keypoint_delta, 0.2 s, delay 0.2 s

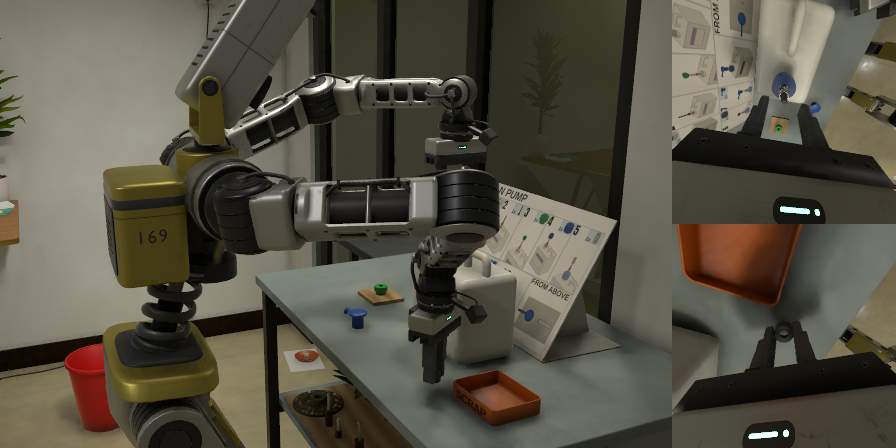R 167 575 1157, 0 100 0, -55 0 -83, 24. L 230 322 1396, 0 100 0, -93 0 -37, 42. Base. Camera 612, 0 26 97, 100 1 0

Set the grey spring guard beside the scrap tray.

R500516500494501492505501508 L500531500 B500500500
